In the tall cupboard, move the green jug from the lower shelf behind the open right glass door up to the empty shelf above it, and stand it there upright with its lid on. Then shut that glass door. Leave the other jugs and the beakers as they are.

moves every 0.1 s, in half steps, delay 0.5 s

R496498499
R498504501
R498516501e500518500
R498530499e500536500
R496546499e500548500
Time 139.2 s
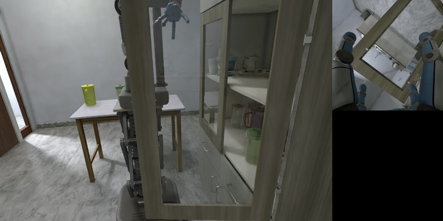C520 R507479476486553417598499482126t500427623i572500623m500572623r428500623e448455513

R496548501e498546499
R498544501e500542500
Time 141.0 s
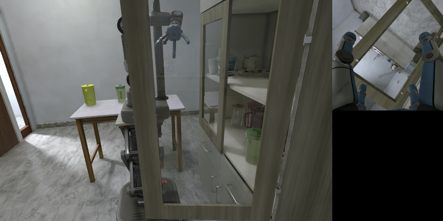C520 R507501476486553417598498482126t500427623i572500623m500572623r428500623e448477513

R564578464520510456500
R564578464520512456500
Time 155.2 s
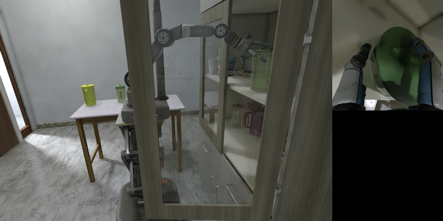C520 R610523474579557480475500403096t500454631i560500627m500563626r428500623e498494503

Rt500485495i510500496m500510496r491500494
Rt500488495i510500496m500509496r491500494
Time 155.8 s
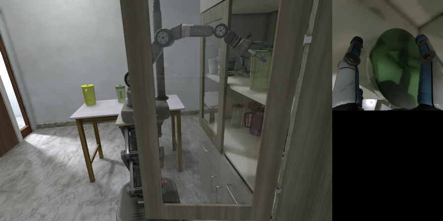C520 R610523474579557480475500403125t500435627i570500625m500573623r416500617e498494503

R498498501
Ri501500499
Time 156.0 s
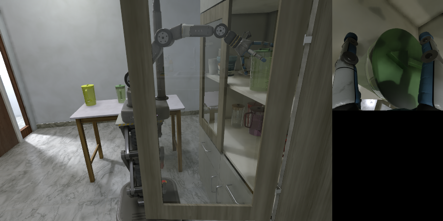C520 R610523474579557480475500403126t500427624i574500623m500578621r411500614e498494503

hold
R493496502t500510504i490500502m500485505r519500511
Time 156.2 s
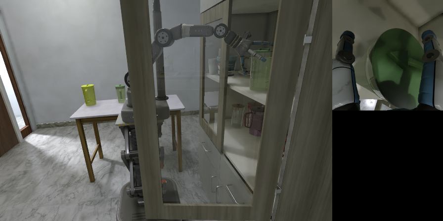C520 R610523474579557480475500403126t500424622i576500622m500582619r407500611e498494503

R476484504t500522505i483500502m500478505r533500513
R456468509i484500502
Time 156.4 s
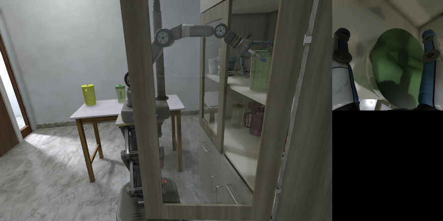C520 R610523474579557480475500403126t500419619i577500621m500583618r406500610e498494503

R437452518i488500500m500486501r520500504
R425444523t500506500i489500500m500487500r514500501
R419440517i489500500m500488500r513500500
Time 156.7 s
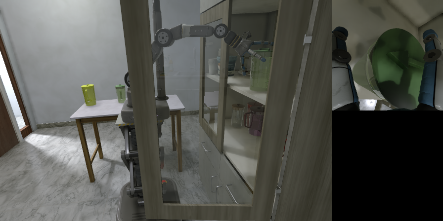C520 R610523474579557480475500403126t500417618i578500621m500583618r406500610e498494503

R413438507t500503500i488500500m500488500r512500500
R408442489503502503500t500503500i488500500m500488500r512500500
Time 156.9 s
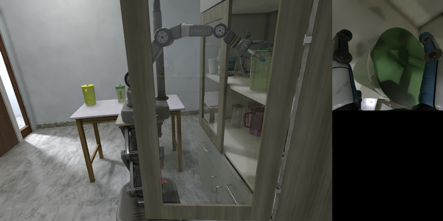C520 R608522474579557480475500403126t500427622i569500623m500571622r421500619e497493503

R407446475503504503500t500506500i488500500m500488500r512500500
R409450462503506503500t500508500i488500500m500488500r512500500
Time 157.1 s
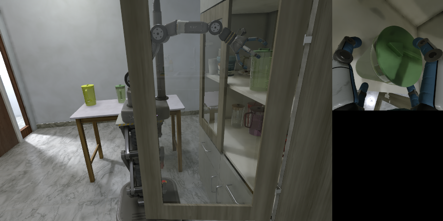C520 R602517476580557480475500403110t500438623i560500623m500561623r437500623e490488505

R408456456503506503500t500511500i488500500m500488500r512500500
R410460450503504503500t500511500i488500500m500488500r512500500
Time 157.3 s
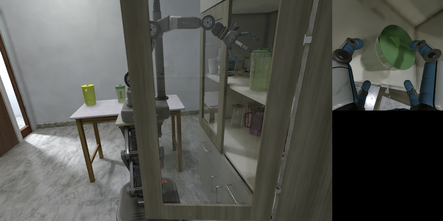C520 R593511478580557480475500403100t500441623i554500623m500554623r445500623e482483507

R410462448503504503500t500510500i488500500m500488500r512500500
R409466446503506503500t500512500i487500500m500488500r512500500
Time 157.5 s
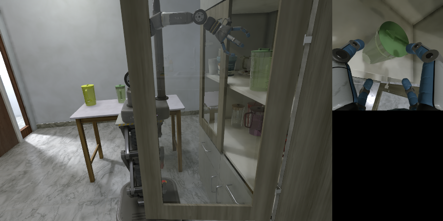C520 R586506478580557480475500403094t500442623i549500623m500549623r450500623e473480508

R408470444501508502500t500512500i487500500m500488500r512500500
R408476444501508502500t500512500i487500500m500488500r512500500
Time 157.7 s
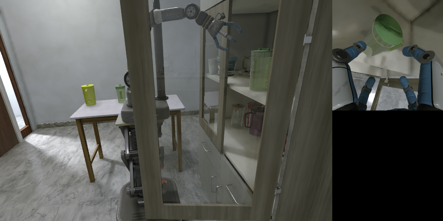C520 R576501474579558479474501404083t500446623i542500623m500542623r457500623e466478509

R408478444501506502500t500512500i494500500m500494500r511500500
R408480444499506504500t500512500i494500500m500494500r506500500
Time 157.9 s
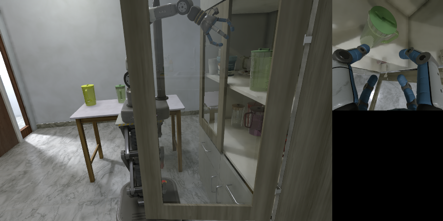C520 R564496468578559478471503404066t500454623i533500623m500533623r465500623e461477510

R406484443499506504500t500512500m500496500r505500500
R404488442499506502500t500506500i496500499m500497499r503500499
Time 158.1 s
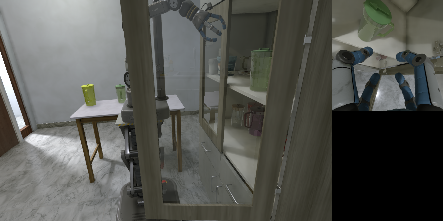C520 R554492462577560478470504405053t500460623i526500624m500527623r472500623e457477512

R404492442499506502500t500505497i489500495m500489495r511500495
R406496443499506504500t500502499i498500499m500497499r503500499
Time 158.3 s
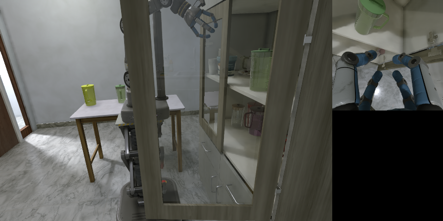C520 R545490456575561476467504406039t500468623i519500624m500520623r479500623e454477513

R405498445499506504500t500507497i492500495m500491496r509500496
R403502446t500512495i487500491m500486492r514500492
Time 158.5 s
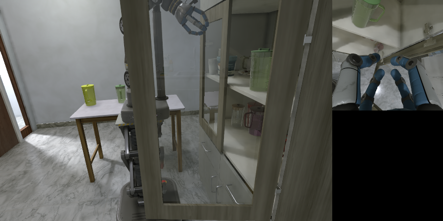C520 R535488450574562475465504406028t500476623i516500624m500517623r484500624e453477514

R403506446498504501500t500500502i505500502m500504502r495500502
R403510446t500498501i501500501m500499500r499500500
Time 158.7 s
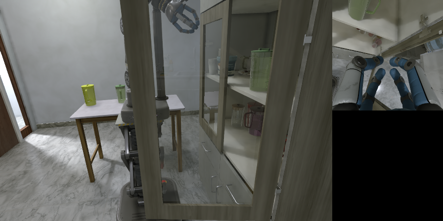C520 R525487444573562473463503407020t500482623i514500624m500515623r486500623e453477514

R402514448498502501500t500497501i502500501m500500501r498500501
R402518448496500501500t500499501i505500502m500504501r495500502
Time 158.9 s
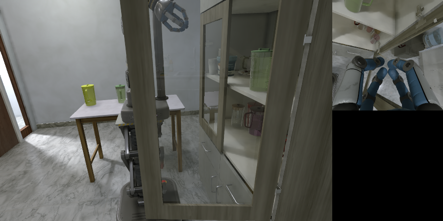C520 R515486438572563472461503408013t500484622i508500621m500509621r491500621e454477513

R406522449496500501500i505500502m500504502
R409528448494498500500r496500502
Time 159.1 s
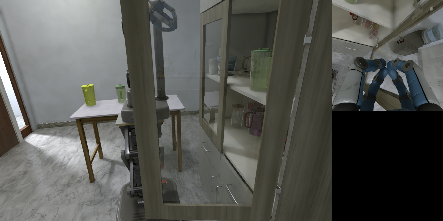C520 R507486433571564471460502408008t500487621i507500620m500508621r493500620e454477510

R411532446492496498500
R416536442488494497500m500501500
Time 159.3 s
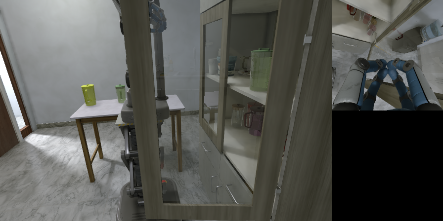C520 R494488426571564469459501409009t500487622i509500621m500510622r491500621e454477506

R425542434484492498500
R443550426480490497500
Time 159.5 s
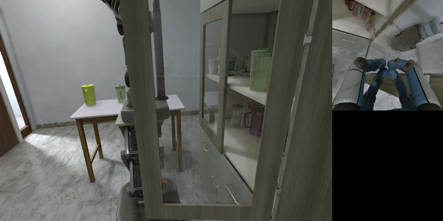C520 R484490420571563469459500409010t500487622i509500621m500510622r491500621e452478501

R462556421477488494500
R483558419472486495500
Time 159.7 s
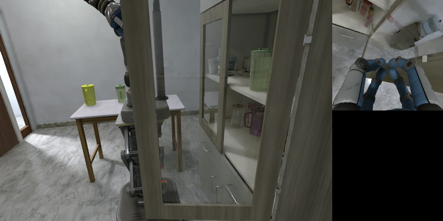C520 R474493415571563468460498408013t500486623i513500623m500512623r487500623e449479495

R502558418471486494500
R522552427469484493500
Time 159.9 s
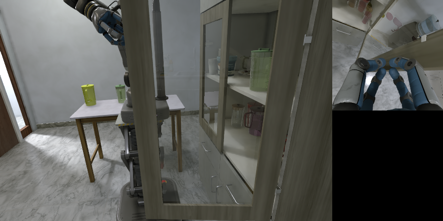C520 R465497408572561467462495407013t500486623i513500623m500513623r487500623e445482488

R535546439471484494500
R543536456474484495500
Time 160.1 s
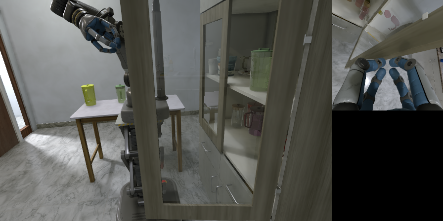C520 R459502400575558466466489407014t500486623i513500623m500513623r487500623e440487480

R546528469478486496500
R544518483483488495500
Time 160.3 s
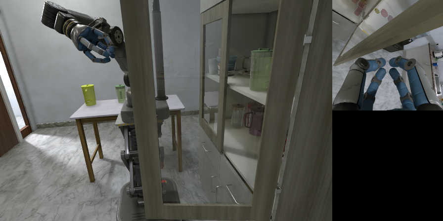C520 R456508391578553465471481406014t500486623i513500623m500513623r487500623e437493472

R539512492488490497500
R523506498494494498500
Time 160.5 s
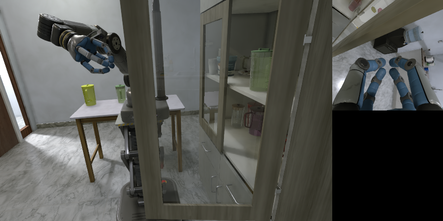C520 R458514382581547465476471407014t500486623i513500623m500513623r487500623e436500465

hold
hold
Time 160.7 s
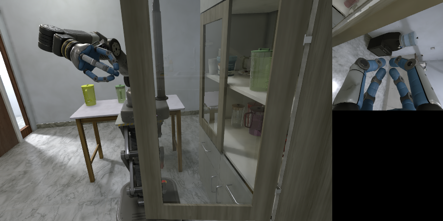C520 R463519377584542466482463409014t500486623i513500623m500513623r487500623e436505460

hold
hold
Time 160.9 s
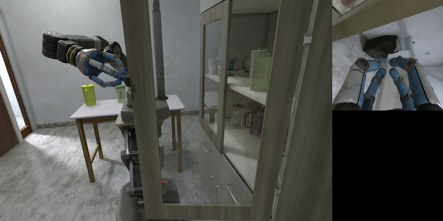C520 R467521375586539467485458411014t500486623i513500623m500513623r487500623e438508458

hold
R501498504
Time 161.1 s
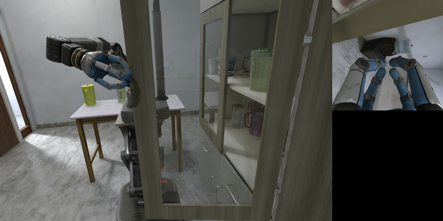C520 R471522374587537469488455412014t500486623i513500623m500513623r487500623e439509457

hold
hold
hold
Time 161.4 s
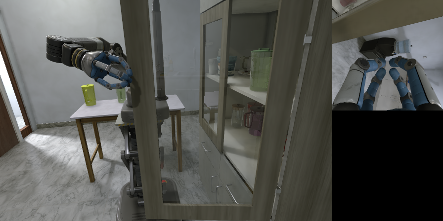C520 R471522374588537469488455412014t500486623i513500623m500513623r487500623e439509457

R510500509498494501500
R521502514496490501500
R521500522495488503500
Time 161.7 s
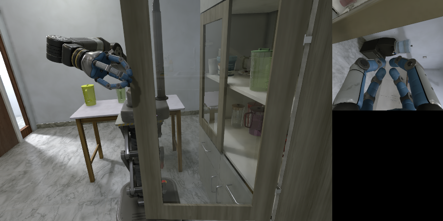C520 R471522374588537469488455412014t500486623i513500623m500513623r487500623e439508457

R512498530497486503500
R506498537501486504500
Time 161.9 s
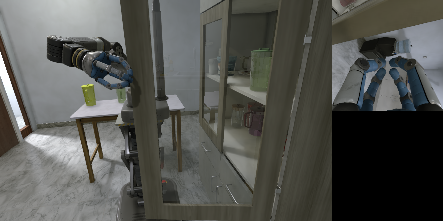C520 R472522374588537469487455412014t500486623i513500623m500513623r487500623e439508458

R505496541505488505500
R505496549509488507500
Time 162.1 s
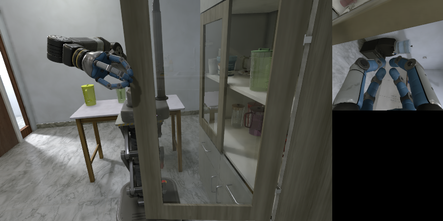C520 R472522375588537470489454412014t500486623i513500623m500513623r487500623e439508458

R507494556513486506500
R511494567519484507500
